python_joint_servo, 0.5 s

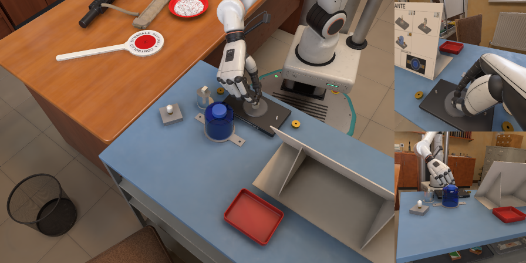R joints 43 1 119 41 68 -75, 526 -143 81, 10 56 -82, 99 -14 2, 5, tips 21 45 177, 23 82 178, 9 61 101, -14 57 90, -30 56 81. Torso joints 311. Base. Camera 1239 -5 926, -50 -26 -82, -39 92 -5
arm.servo_j([0.749, 0.017, 2.082, 0.710, 1.182, -1.309])
arm.gripper.move(0.005)
arm.move_thumb(0.021, 0.045, 0.177)
arm.move_index(0.023, 0.082, 0.178)
arm.move_middle(0.009, 0.061, 0.101)
arm.move_ring(-0.014, 0.057, 0.090)
arm.move_little(-0.030, 0.056, 0.081)
torso.move(0.311)
base.move(0.000, 0.000, 0.000)

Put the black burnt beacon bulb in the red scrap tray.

arm.servo_j([0.701, 0.041, 1.968, 0.666, 1.222, -1.303])
arm.gripper.move(0.000)
arm.move_thumb(0.022, 0.055, 0.174)
arm.move_index(0.024, 0.073, 0.175)
arm.move_middle(0.009, 0.061, 0.094)
arm.move_ring(-0.015, 0.058, 0.084)
arm.move_little(-0.029, 0.057, 0.075)
